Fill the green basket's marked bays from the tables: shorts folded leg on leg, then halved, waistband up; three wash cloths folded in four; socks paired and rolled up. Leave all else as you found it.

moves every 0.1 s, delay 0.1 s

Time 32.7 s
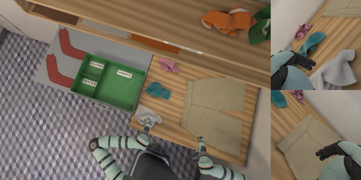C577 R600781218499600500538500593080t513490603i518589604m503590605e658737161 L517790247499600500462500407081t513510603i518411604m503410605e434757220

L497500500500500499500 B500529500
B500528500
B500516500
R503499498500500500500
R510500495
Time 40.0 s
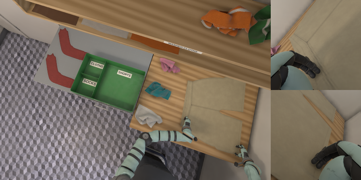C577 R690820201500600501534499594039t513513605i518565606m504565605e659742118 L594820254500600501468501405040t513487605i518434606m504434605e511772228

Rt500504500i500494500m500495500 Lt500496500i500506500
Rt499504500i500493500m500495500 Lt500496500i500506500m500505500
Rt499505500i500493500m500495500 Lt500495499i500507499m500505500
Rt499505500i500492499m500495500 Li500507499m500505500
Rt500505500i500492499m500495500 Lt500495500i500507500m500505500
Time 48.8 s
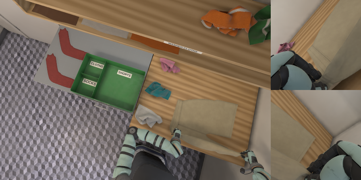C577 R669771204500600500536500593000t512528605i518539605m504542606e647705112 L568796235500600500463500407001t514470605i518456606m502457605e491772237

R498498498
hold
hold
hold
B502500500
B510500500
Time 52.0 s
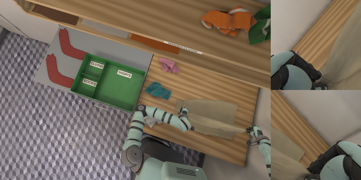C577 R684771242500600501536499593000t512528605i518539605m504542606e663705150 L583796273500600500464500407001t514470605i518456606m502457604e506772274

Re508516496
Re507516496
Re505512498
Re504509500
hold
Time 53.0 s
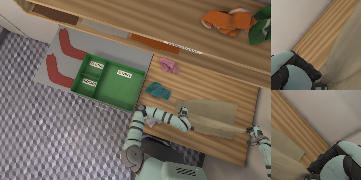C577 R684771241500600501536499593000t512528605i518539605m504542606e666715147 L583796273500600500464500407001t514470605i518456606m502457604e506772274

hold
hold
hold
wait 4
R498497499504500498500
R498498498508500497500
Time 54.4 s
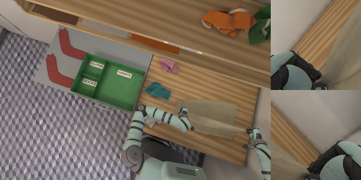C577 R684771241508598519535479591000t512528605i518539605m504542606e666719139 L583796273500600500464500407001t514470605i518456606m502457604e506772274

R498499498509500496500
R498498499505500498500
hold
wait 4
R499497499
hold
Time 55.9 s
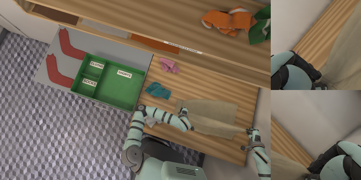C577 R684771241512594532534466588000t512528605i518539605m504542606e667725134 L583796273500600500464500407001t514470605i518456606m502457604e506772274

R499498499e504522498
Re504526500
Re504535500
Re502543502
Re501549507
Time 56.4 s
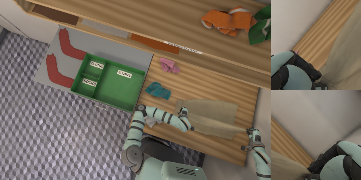C577 R684771241512594532534466588000t512528605i518539605m504542606e669739133 L583796273500600500464500407001t514470605i518456606m502457604e506772274

Re498551510
Re496551516
Re495537515
R498498500
hold
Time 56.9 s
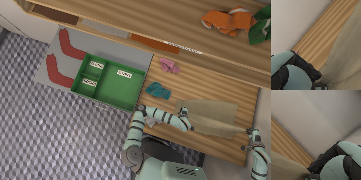C577 R684771241512594532534466588000t512528605i518539605m504542606e667765138 L583797273500600500464500407001t514470605i518456606m502457604e506772274

hold
hold
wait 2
R499498499
R499498499
R501501505498500501500 L499500501499500500500
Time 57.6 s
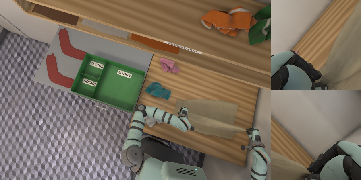C577 R684771241512594532534466588000t512528605i518539605m504542606e667766139 L583796273500600500464500407001t514470605i518456606m502457604e506772274

R503506512494499502500 L500502503497499501500
R504509517491498503500 L500503505495499502500
R505509518490499503500 L500504505495499501500
R505510517490499503500 L500504505495498501500
R504511517490498503500 L499504505495498502500
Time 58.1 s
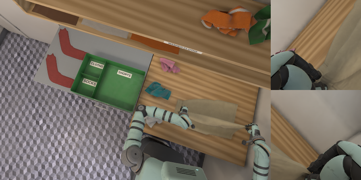C577 R686775247508597522534477591000t512528605i518539605m504542606e671760147 L584798274498600494465494407001t514470605i518456606m502457604e506772274

R504512517490498504500 L500505505494499502500
R505513518489499504500 L500506505494499501500
R505514518488499503500 L500506505495499501500
R504515517488498503500 L499506505495499502500
R504516516489498504500 L499506504494498502500
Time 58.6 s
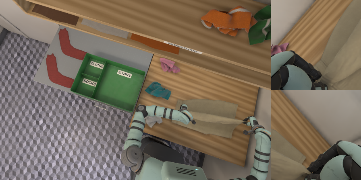C577 R690785257500600498532502595000t512528605i518539604m504542606e672759165 L584802278495598483468482407001t514470605i518456606m502457604e507773273

R503517515490499504500 L500506504494498502500
R502517514492499502500 L500506504493499502500
R503517513494498501500 L499507504493499502500
R503518512495498501500 L499507504494498501500
R502519511496499500500 L500507504494498501500
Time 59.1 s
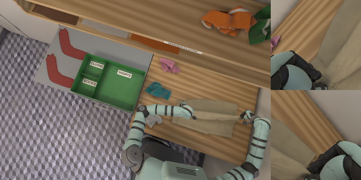C577 R692795266494598480528521594000t512528605i518539604m504542606e669761183 L585807280491595470472469409001t514471605i518456606m502457604e508774272

R502519510496499500500 L499507503493499502500
R502519510496499501500 L499507503493499502500
R501518509497499501500 L499507503494499501500
R501518508497498500500 L499506503495499501500
R501517506496498500500 L499506502495499502500
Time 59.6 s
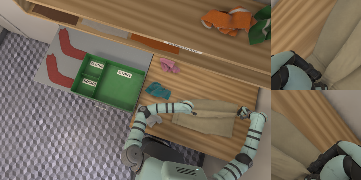C577 R694807272492596472525529592000t512528605i518539604m504542606e663763195 L585812282489590458476456413001t514471605i518457606m502457604e510775271

R500515505497499500500 L499506501495499502500
R499509503498500500500 L499503501497499501500
R499502500
hold
hold
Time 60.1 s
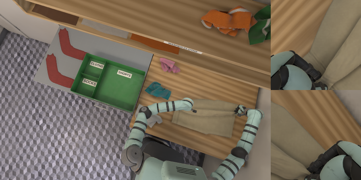C577 R695815274491594467524534591000t512527605i518539604m504542606e658763203 L585815283487586451478450416001t513471605i518457606m502457604e512775271

hold
hold
Rt505531485i497483490m501490494 Lt503469484i497521489m502506496
Rt503516494i499498498m500503498 Lt501485494i499505497m502495500
Rt501492500i500521503m500520501 Lt499510499i500482501m500483501
Rt501479500i501530501m500528501 Lt499523500i499476500m501475501
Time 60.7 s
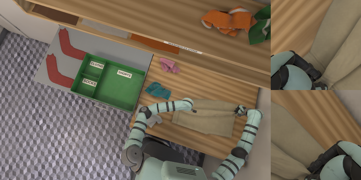C577 R695815274491594467524534591000t511528605i518539605m502542605e659763203 L585815283487587452478450416001t514470605i518456606m503457604e512775271

Rt501474501i499526500m501524500 Lt499527500i499474499m500478501
Rt500484500i499517498 Lt500517500i500484498m501486500
Ri499507499 Lt500506500i500494499m500494500
Lt500501500
hold
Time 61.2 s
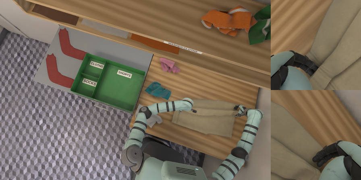C577 R695815274491594467524534591052t513507605i517572605m503572605e659763203 L585815283487587452478450416053t513494605i518428605m504428605e512775271

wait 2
R498497499 L499497499
hold
L498497499
R498497498 L498497499
L499497499
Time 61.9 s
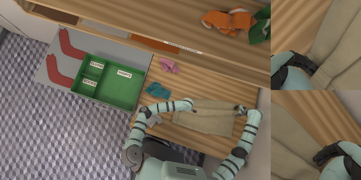C577 R695814274491594467524534591053t513506605i517572605m503572605e658763203 L585814283487587452478450416053t513494605i518428605m503428605e512775271

R498497499 L499497499
R498497499 L499497499
L499497500
R498497498 L498497500
L498497499
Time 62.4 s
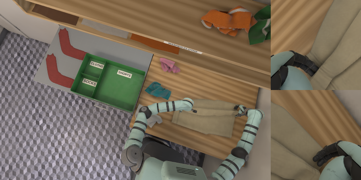C577 R695814274491594467524534591053t513506605i517572605m503572605e659762203 L585814283487587452478450416053t513494605i518428605m503428605e512774271

R498497499 L499497499
R498497499 L499497499
L499497499
hold
hold
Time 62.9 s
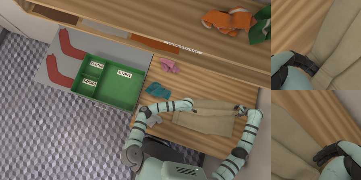C577 R695814274491594467524534591053t513506605i517572605m503572605e659762203 L585813283487587452478450416053t513494605i518428605m503428605e512774271

hold
hold
R498497498
R497497498
R497497498
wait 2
R495495498504499499500 L501496498505499498500
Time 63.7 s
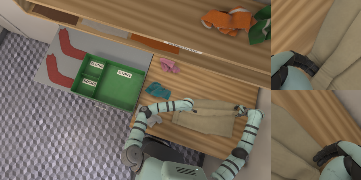C577 R695813274491594467524534591053t513506605i517572605m503572605e659763203 L585813283487587452478450416053t513494605i518428605m503428605e512774271

R491493497507499498500 L504494497510499497500
R489492495509499498500 L506493496512499497500
R489493495510498498500 L506494495513498497500
R489494495510498498500 L505495495514498497500
R490495496510498499500 L505496496514498497500
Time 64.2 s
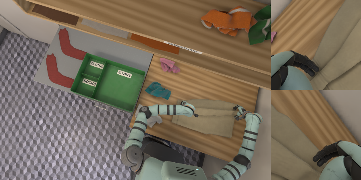C577 R691811273496598479523521595053t513506605i517572605m503572605e663767191 L588811282492594467478467408053t513494605i518428605m503428605e512774271

R491496496510498498500 L504497497515498497500
R491497496511498498500 L503497497515499497500
R493497495511498498500 L502498496515499497500
R494497495512498498500 L501499496516498496500
R496500496513498498500 L500500497516498496500
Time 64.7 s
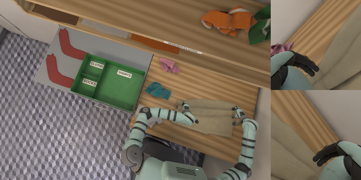C577 R687810272501600502519498598053t513506605i517572605m503572605e666772178 L591810281499600499480499402053t513494605i518428605m503428605e513776270

R497503496514498498500 L499503497516498497500
R497507496515498498500 L498507498517498498500
R497509496516498497500 L498509498516498497500
R498508496514499497500 L498508498514498497500
R499504498511499498500 L498505499511499498500
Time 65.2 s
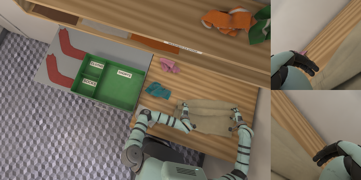C577 R686814271505595530515470594053t513506605i517572605m503572605e663781166 L591814281505596529485530406053t513494605i518428605m503428605e513780267

R499501502507499499500 L499501503506499499500
R499499507 L499500507502500500500
R500499511 L500499510
R500499514 L500498513
R501497516 L501498514
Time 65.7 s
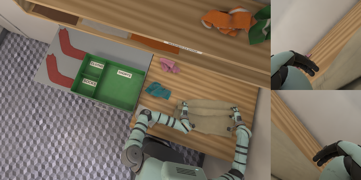C577 R686815275506593537513462592053t513506605i517572605m503572605e661784166 L592815285506593537486537408053t513494605i518428605m503428605e513781267

R501497517 L501498515e502489507
R501498517 L501498515e502488507
R501497517 L501499515e502490505
R500497510 L500498509
hold
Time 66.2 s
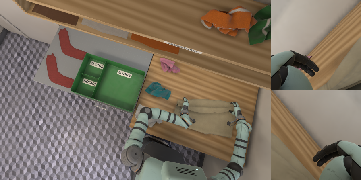C577 R687815284505593537513462592053t513506605i517572605m503572605e660784176 L593815293506593537486537408053t513494605i518428605m503428605e514775270

hold
hold
hold
R499498500
R499498501
R499498500
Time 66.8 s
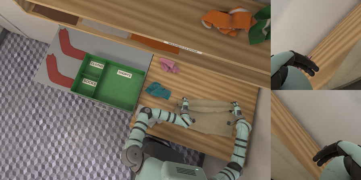C577 R687815284506593537513462592053t513506605i517572605m503572605e660784177 L593815294506593537486537408053t513494605i518428605m503428605e513775270

hold
hold
R499498499
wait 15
R499498505 L500498505
R500498511 L501498511
R500497515 L500498514
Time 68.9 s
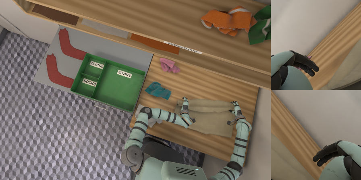C577 R688815285506593537513462592053t513506605i517572605m503572605e660783178 L593815294506593537486537408053t513494605i518428605m503428605e514775270

R500497516 L500498514t500499500
R501497516 L500498515
R501497516 L501498515
R500498516t500501500 L501498515e504491503
R500498516 L501498515e504491503
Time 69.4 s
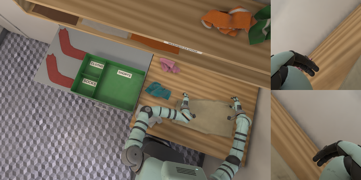C577 R689815294505593537513462592053t513506605i517572605m503572605e657781189 L594815303506593537486537408053t513494605i518428605m503428605e514771272

R501497515 L500498513e504494502
R500497512 L500498511e503495501
R499497506 L500498506
L499497501
hold
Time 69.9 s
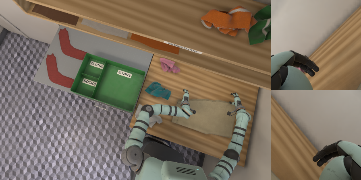C577 R690815302505593537513462592052t513507605i517572605m503572605e654778198 L595815310506593537486537408053t513493605i518428605m503428605e515768273

hold
hold
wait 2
R497497499
hold
hold
